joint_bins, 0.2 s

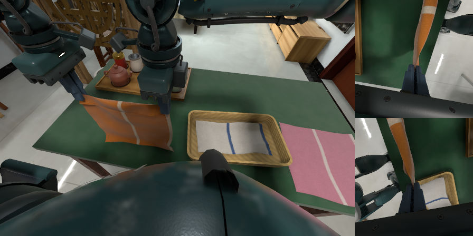R joints 111 0 -91 98 -69 86 7, 320 91 204, 0 0 -100, 100 0 0, 3. L joints 98 79 -75 129 -74 106 -37, 317 312 206, -1 0 -100, -100 0 1, 3. Torso joints 285. Base. Head 12 52. Camera 103 16 456, 60 13 -79, 21 -98 0

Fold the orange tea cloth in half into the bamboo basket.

123 128 123 125 123 126 123 11 122 126 124 124 120 122 124 12 128 128 128 128 128 128
